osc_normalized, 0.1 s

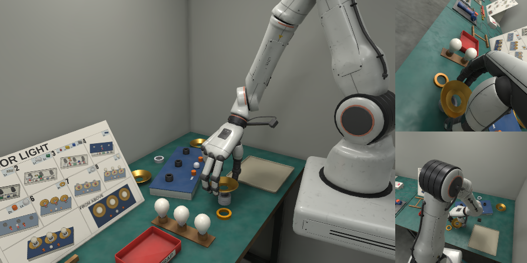R 424 -21 72, 1 3 -100, 35 94 3, 89, tips 21 11 177, 34 120 178, 9 121 178, -15 59 83, -31 58 75. Base. Camera 151 775 594, 39 -84 -37, -91 -41 -1

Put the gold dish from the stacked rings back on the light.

[0.116, -0.007, 0.041, 0.000, 0.000, 0.000, -0.08, 0.000, 0.000, 0.000, 0.000, 0.000, 0.000, 0.000, 0.000, 0.000, 0.000, 0.000, 0.000, 0.000, 0.000, 0.000, 0.000, 0.000, 0.000]
